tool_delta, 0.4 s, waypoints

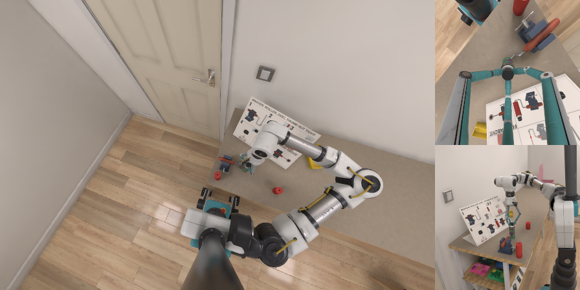R 171 793 193, 0 100 0, 6 0 100, 22, tips 0 -18 199, 17 10 199, -11 9 198. Base. Camera 944, -1 93 36, 100 1 0

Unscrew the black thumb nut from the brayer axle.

R503500500500500398485t500513496i485482492m510499497 B500500500
